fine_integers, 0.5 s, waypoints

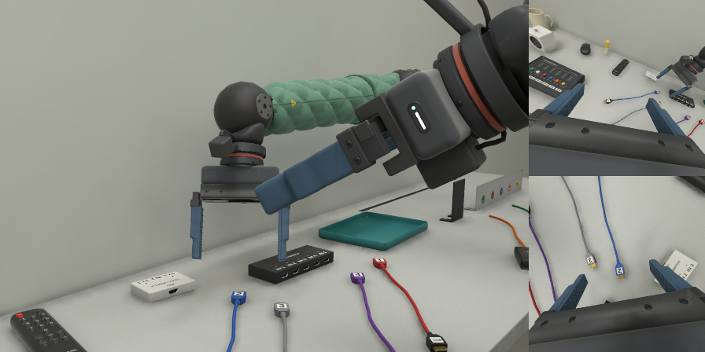R 837 -204 74, 5 36 -93, 99 -16 -1, 110. L 793 165 248, 70 -51 -50, -56 -82 6, 110. Camera 866 590 323, -8 -98 -17, -100 8 0
83724,-20358,7401,-21782,-18594,-4100,11000,79344,16490,24776,23647,-6872,13296,11000

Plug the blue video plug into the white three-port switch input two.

83872,-20138,7629,-21883,-18664,-4028,11000,79324,16492,24802,23639,-6879,13311,11000
